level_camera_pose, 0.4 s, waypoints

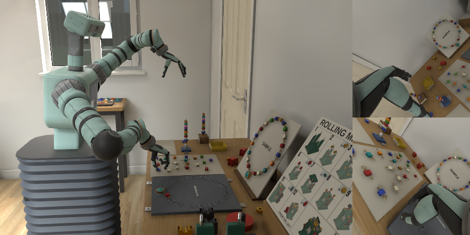R -68 520 1216, 0 100 0, 97 0 26, 13, tips 13 21 104, 13 57 105, 6 37 62. L -14 175 1523, 0 100 0, -100 0 -8, 81, tips 13 10 103, 18 -89 104, 3 -90 105. Base. Camera 567, 0 24 97, 100 1 0
R483630554500600500597500526013t500500500i500500500m500500500 L497544631500600500400500492081t500500500i500500500m500500500 B500500500

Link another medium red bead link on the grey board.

R478632582500600500599500517013m500499500 L496544631500600500400500492081
